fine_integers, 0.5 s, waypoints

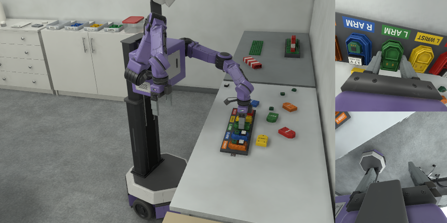R 372 -445 1069, 0 0 -100, 0 -100 0, 94. L 587 -22 823, 0 0 -100, -27 96 0, 51. Base. Camera 1151 -1521 1778, -50 72 -48, 83 55 -5
37192,-44508,106897,31416,17,6,9400,58731,-2236,82265,4267,-31108,-61,5084,0,0,0

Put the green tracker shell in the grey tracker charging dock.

37187,-44484,106913,31413,25,5,9400,58845,-2034,81124,4268,-31118,-57,6086,-3,0,-2
